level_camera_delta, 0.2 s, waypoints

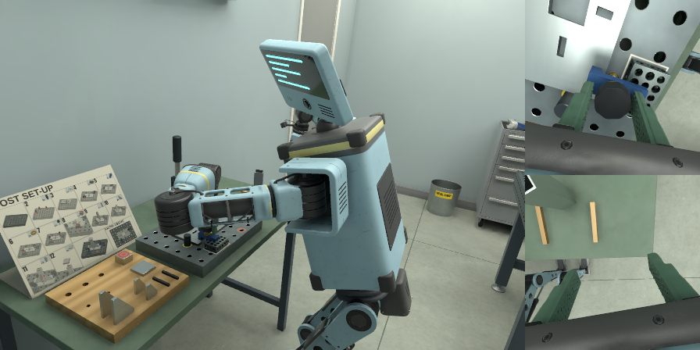R 176 512 1613, -13 99 4, 31 0 95, 81. L -152 647 1144, 0 100 0, 92 0 -38, 45. Base. Camera 719, 2 35 94, 100 -6 0

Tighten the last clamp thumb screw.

R500500500 L500500500500447500500 B500500500
